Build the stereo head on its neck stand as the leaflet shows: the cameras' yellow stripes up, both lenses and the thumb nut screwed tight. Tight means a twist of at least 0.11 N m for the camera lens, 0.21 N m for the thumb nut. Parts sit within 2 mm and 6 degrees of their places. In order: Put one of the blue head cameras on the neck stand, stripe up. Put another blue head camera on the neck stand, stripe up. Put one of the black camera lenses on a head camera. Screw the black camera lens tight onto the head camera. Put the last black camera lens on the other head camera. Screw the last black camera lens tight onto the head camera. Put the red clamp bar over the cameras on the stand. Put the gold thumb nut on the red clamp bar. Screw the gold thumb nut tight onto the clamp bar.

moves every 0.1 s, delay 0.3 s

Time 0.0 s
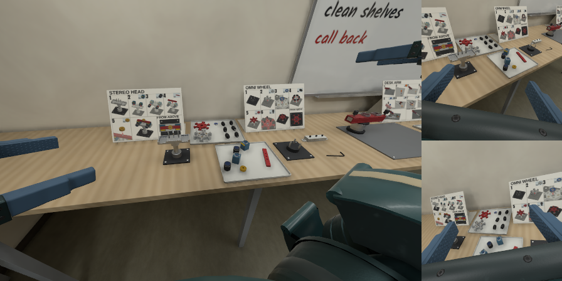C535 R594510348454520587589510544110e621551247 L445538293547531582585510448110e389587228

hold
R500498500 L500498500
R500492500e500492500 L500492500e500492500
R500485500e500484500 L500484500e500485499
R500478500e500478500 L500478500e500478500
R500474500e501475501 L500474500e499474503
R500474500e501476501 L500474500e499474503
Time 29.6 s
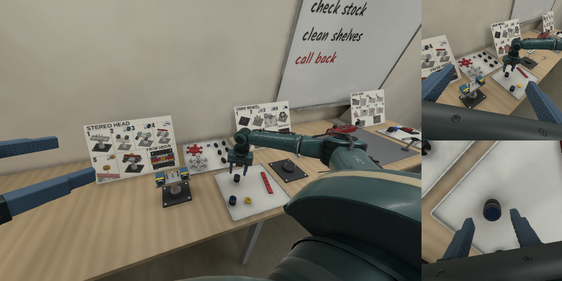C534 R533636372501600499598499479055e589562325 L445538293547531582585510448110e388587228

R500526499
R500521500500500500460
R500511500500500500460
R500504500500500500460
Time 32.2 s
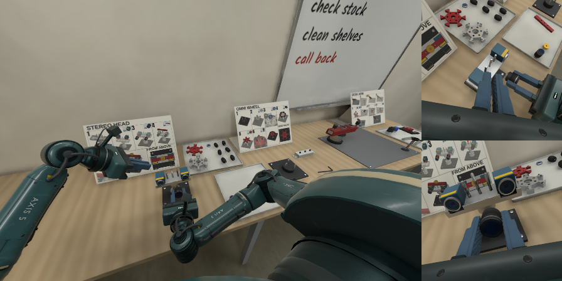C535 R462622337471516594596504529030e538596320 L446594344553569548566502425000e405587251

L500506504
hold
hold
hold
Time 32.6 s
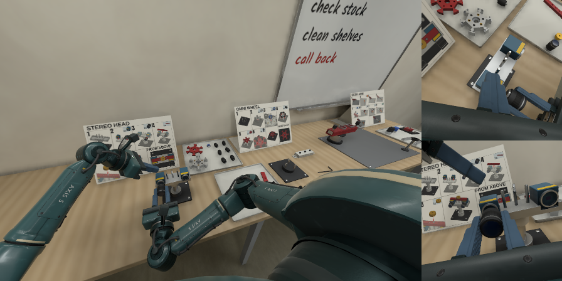C535 R451619337470500596596499530030e530596319 L446605351553573543564500423000e409585255

hold
R499500502 L500507501
R499500504501500500500 L501513501
R499500504 L502515501
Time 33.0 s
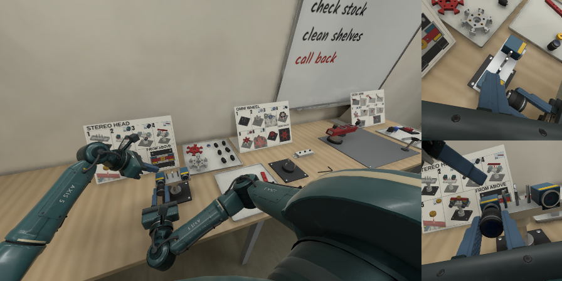C535 R451619337470500595595499530030e530596319 L446605351553573544564500423000e409585255

R499500503 L501513501
R499500502 L500510500
R499500502 L500507500
hold
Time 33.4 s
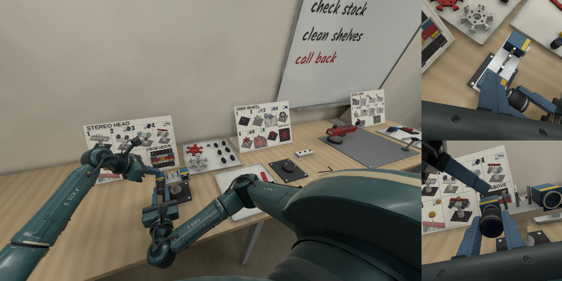C535 R450619339470499595595499530030e530595319 L447611351553573543564500423000e410587254

R500500502
R499500503
R499500504
R499500503
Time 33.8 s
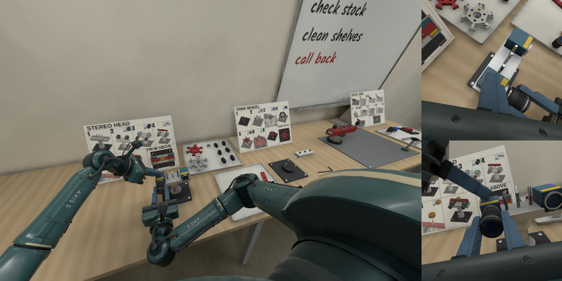C534 R450619340470499595595499530030e530595320 L447612351553573544564500423000e410588254

R499500503499500504500
R500500502494500522500
R500500502488500542500
R500500502484500551500
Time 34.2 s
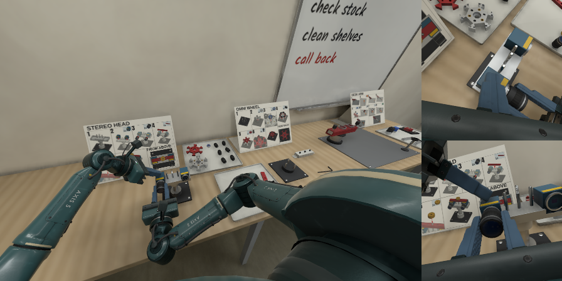C534 R449619341470500595595500530030e530595320 L447612351553573544564500423000e410588254

R500500501484500553500e508513489
R500500501484500553500
R500500501483500553500
R500500501483500553500
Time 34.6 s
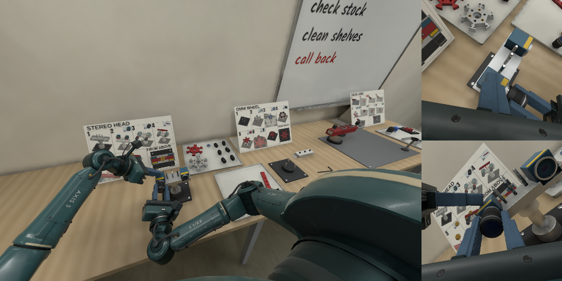C534 R449619341470500595577559524030e533600316 L447612351553573544564500423000e410588254

R500500501483501553500e505510487
R500500501483501553500
R500500501483500553500
R500500501484500553500e505509487
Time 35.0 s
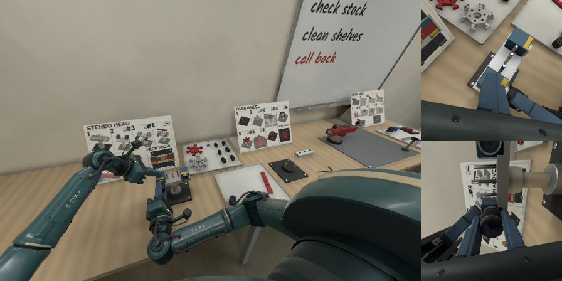C534 R449619341470501595501600499030e537606309 L447612351553573544564500423000e410588254

R500500501483500553500
R500500501483500553500
R500500501483500553500e504508488
R500500501483500553500
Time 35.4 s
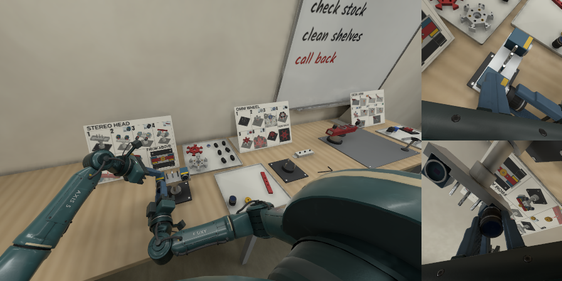C534 R449619341470501595430568477030e539610303 L447612351553573544564500423000e410588254

R500500501483500553500
R500500501483500553500e502506488 L499504499
R500500501483500553500
R500500501484500553500
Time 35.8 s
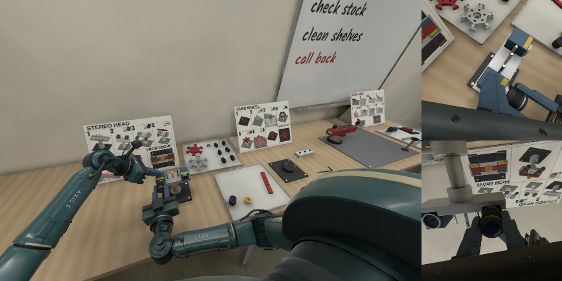C534 R449619341469501595405492469030e541614297 L447611351553573544564500423000e410588254

R500500501484500553500e501505488
R500500501483500553500
R500500500484500549500
R500500498491500531500
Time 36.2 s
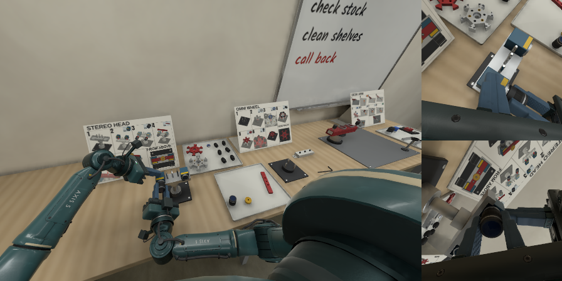C534 R449619340468501595441421481030e541616292 L447611351553572544564500423000e410588254

R501500496497500512500
hold
L499504500
hold
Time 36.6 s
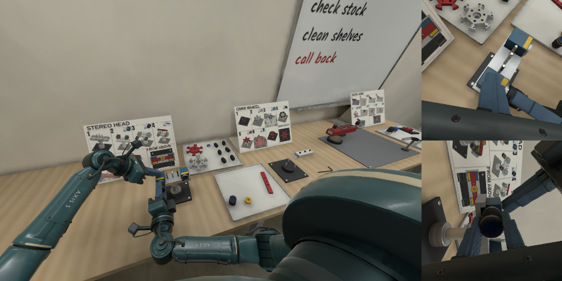C534 R449619340468500595485401495030e542618288 L447611351553573544564500423000e410588254

hold
R501500497500500499514
R501500497500500499510e501499503
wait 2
R499501500
